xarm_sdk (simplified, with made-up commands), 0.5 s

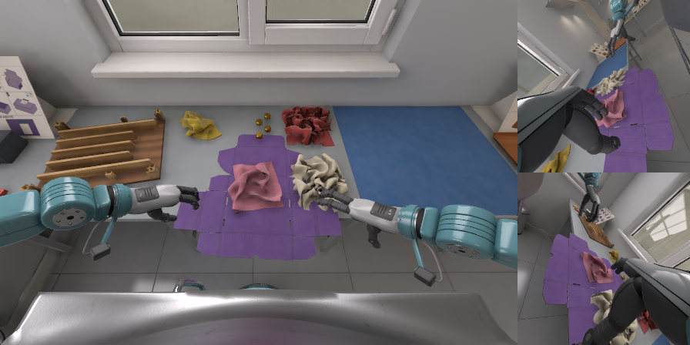R 299 -216 922, 13 16 -98, 60 77 21, 96, tips 16 -36 106, 21 130 107, 5 130 108. L 326 190 936, 10 -18 -98, -49 85 -21, 45, tips 15 -17 124, 21 -77 125, 5 -77 125. Base. Head 0 56. Camera 115 -1 1426, 56 0 -83, 0 -100 0
right.set_servo_cartesian([299.5, -215.8, 921.8, 168.0, 0.0, 142.2])
right.set_gripper_position(850)
right.move_thumb(15.8, -35.9, 106.3)
right.move_index(21.0, 130.0, 106.9)
right.move_middle(4.6, 130.1, 107.8)
left.set_servo_cartesian([326.0, 190.5, 936.5, -168.1, 0.1, -150.1])
left.set_gripper_position(398)
left.move_thumb(15.4, -16.9, 124.3)
left.move_index(20.9, -76.6, 125.1)
left.move_middle(4.7, -77.2, 124.8)
base.move(0.0, 0.0, 0.0)
head.move(0.0, 56.2)

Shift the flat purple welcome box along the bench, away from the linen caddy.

right.set_servo_cartesian([293.6, -218.9, 914.9, 169.7, 7.3, 148.3])
right.move_thumb(14.8, -26.9, 114.3)
right.move_index(21.0, 120.0, 114.9)
right.move_middle(4.6, 121.1, 115.8)
left.set_servo_cartesian([318.2, 203.8, 926.4, -170.0, 7.2, -156.3])
left.set_gripper_position(327)
left.move_thumb(15.4, -21.9, 124.3)
left.move_index(20.9, -72.6, 125.1)
left.move_middle(3.7, -73.2, 124.8)
base.move(0.0, -0.3, 0.0)
